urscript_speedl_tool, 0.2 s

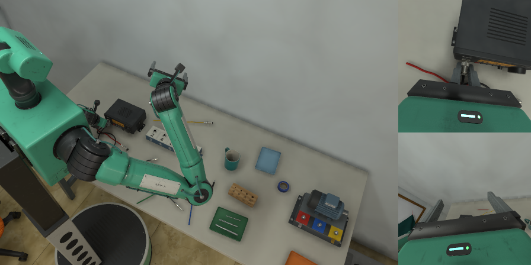R -91 870 916, 1 31 95, 93 34 -12, 110. L -499 1542 1186, 26 85 46, 88 -2 -47, 17. Base. Camera 2388, 2 81 59, 100 -2 0

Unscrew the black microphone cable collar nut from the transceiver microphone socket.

speedl(in_tool([0.000, -0.001, 0.001, 0.00, 0.00, 0.00]), a=5) # right
rq_move(0) # right
speedl(in_tool([-0.001, 0.003, 0.000, -1.44, 0.05, -0.91]), a=5) # left
rq_move(232) # left
set_base([0.000, 0.000, 0.00])
